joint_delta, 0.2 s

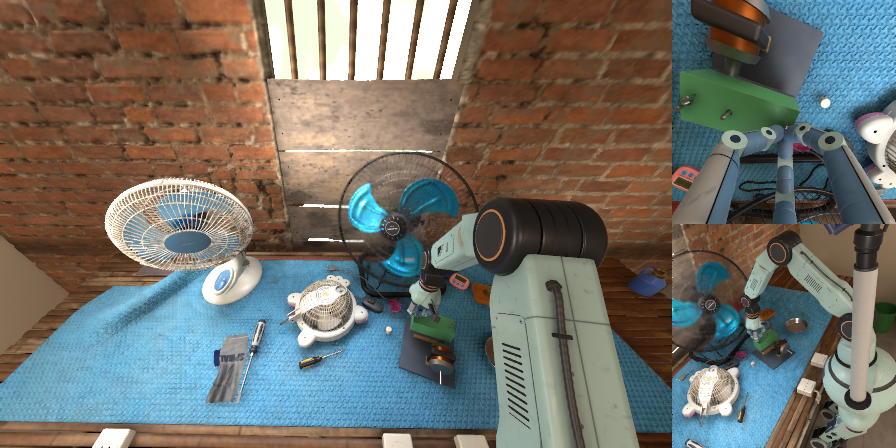R joints 8 41 101 2 32 -68, 495 -67 856, 0 0 -100, 51 86 0, 0, tips 0 -8 145, 6 4 144, -6 5 144. Torso joints 303. Base. Camera 58 211 1569, 80 1 -60, 1 -100 0

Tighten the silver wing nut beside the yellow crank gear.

R502502495502507763500t500510495i489493493m509491493 B500500500
